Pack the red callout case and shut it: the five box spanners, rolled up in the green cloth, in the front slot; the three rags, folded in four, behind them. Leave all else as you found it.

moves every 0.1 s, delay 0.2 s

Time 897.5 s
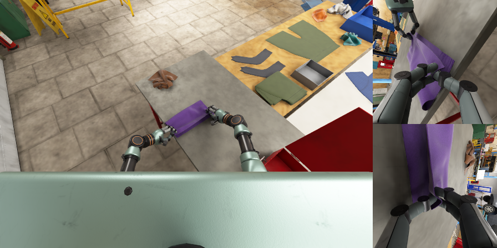C564 R534688365449556566465417544000t500496642i512504644m488508645e561628252 L480689330571550549484580442000t500502642i512498644m488495644e437629228 E500563

R500500499 L500500499501500501500
hold
hold
hold
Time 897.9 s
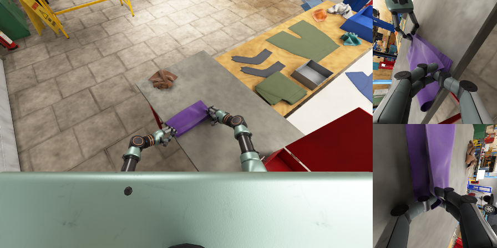C564 R534689365449556566465417544000t500496642i512504644m488508645e561628252 L480689330571550550483580443000t500502642i512498644m488495644e438629228 E500563

hold
hold
R499499500
hold
R499499499
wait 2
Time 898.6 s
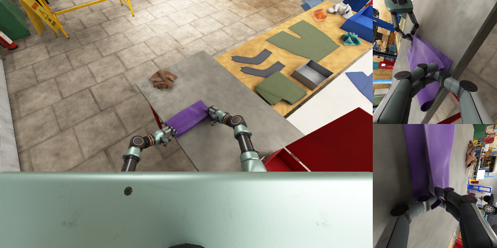C564 R534689365449556566465417544000t500496642i512504644m488508645e561628252 L480689330571550550483580443000t500502642i512498644m488495644e438629228 E500563

hold
R499498500t500516491 L500498500t500484490
R499497500t500510495i500493497m500489496 L501497501t500491495i500507497m500508496
R498496500t500498501i500502501m500498500 L501496501t500503500i500497500m500499500
R498496500t500489503i500510502m500506501 L501496501t500511503i500490502m500493502
R498496500t500487503i500511502m500507501 L501497501t500514504i500486503m500489503
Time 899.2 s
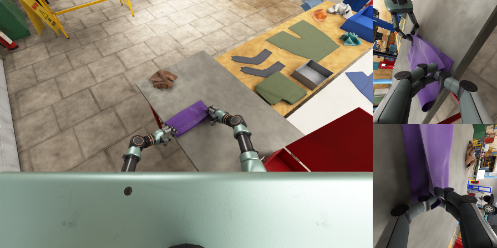C564 R533688366449556566465417544000t500495642i512505644m488508646e561628252 L480689331571550550483580443000t500503642i512497644m488495644e438629228 E500563

R498496500t500489503i500509502 L501497501t500512503i500489502
R498496500t500494501i500506501m500506501 L500496501t500508501i500492501m500493501
R499496501t500496500i500505500m500505500 L500496501t500504500i500496500
R499496501t500497500i500504500m500504500 L500497501t500503500i500497500m500496500
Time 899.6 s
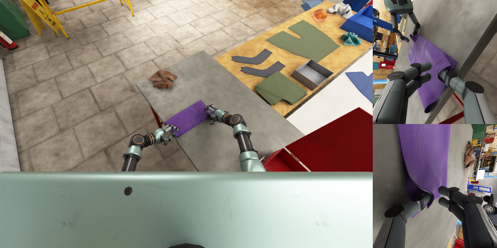C564 R532687366449556566465417544016t500482646i512516646m488515647e560628252 L480687332571550550483580443017t500518646i512484647m488484647e438629228 E500563

R499496501t500497500i500504500m500504500 L501496502t500503500i500497500m500496500
R498496500t500496500i500504500m500504500 L501496502t500504500i500496500m500496500
R499496500t500497500 L500496500
R503497497 L498498497
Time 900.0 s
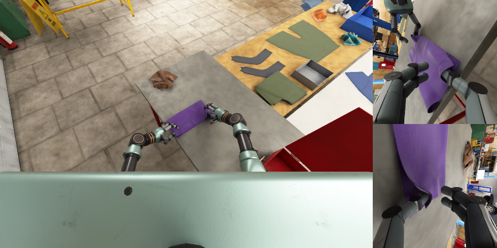C564 R532686367449556566465417544025t500478645i512521646m488520647e560628253 L481686333571550550483580443025t500522646i512480647m488480647e439629229 E500563

R507498493 L497499493
R510499490 L496499489
R512498489t500498500i500502500m500503500 L494498486
R510496489 L493497487
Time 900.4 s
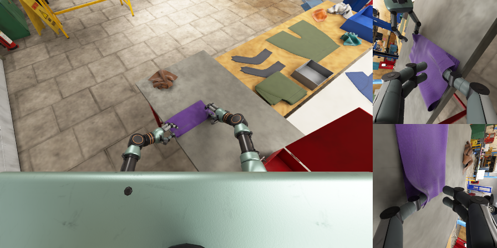C564 R534685365449556566465417544028t500477645i512522646m488522647e562628250 L480686330571550549483580443028t500523646i512478647m488478647e438629226 E500563

R507494491t500496500i500504500m500504500 L492498488
R504491493t500496500i500504500m500504500 L492496489
R503488493t500496500i500504500 L491494489
R503483493t500496500i500505500m500504500 L492491490
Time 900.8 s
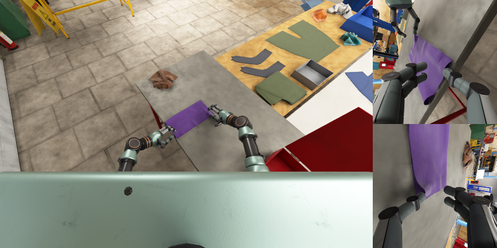C563 R538683361449556566465417544036t500473646i512526646m488526647e565629246 L476685325571550550483580443028t500523646i512478647m488478647e434628222 E500563

R502480493t500496500m500504500 L492490490
R500479494t500495500i500505500m500505500 L493489492
R499480496 L494490493
R499483497t500495500i500505500m500505500 L495491495
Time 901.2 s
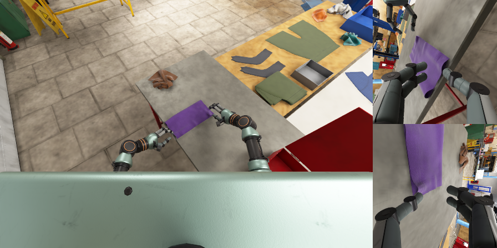C563 R538676359449556566465417544045t500468646i512531647m488531647e566629242 L473681322571550550483580443028t500523646i512478647m488478647e431626217 E500563

R499488498m500504500 L497494497
L498496498
hold
R500499499
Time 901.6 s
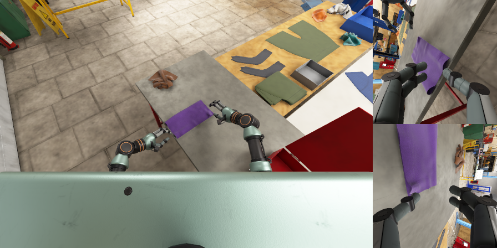C563 R538670358449556566465417544054t500464646i512535646m488535647e567629240 L471678320571550550483580443028t500523646i512478647m488478647e429626215 E500563

hold
Rt500496500i500504500m500504500 Lt500503500i500496500m500496500
R498499499t500488500i500513500m500513500 L500498502t500512500i500488500m500488500
R497498500499500500500t500480500i500520500m500520500 L501497506500500501500t500520500i500480500m500480500
R495497501t500478500i500525500m500524500 L502496509500500503500t500525500i500475500m500475500
R494497502499499499500t500474500i500527500m500526500 L502496511501500504500t500525499i500473499m500473499
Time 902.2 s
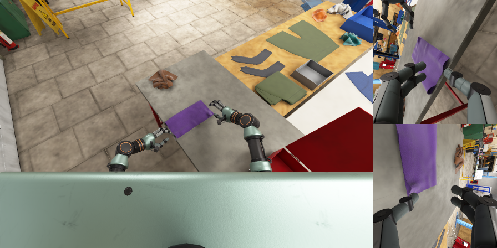C563 R538670358449556566465417544070t500456646i512543647m488543647e566629241 L471678321571550550483580443042t500531646i512471647m488471647e429626217 E500563

R494497501499499498500t500481500i500518500 L502495513501500503500t500527499i500473499m500475499
R494497501i500510499m500510499 L502495513501501503500t500525500i500479500m500475499
R494497501499500499500t500496499 L502495513500500504500t500515500
R494498501498499499500 L502495512500500504500t500506500i500491500
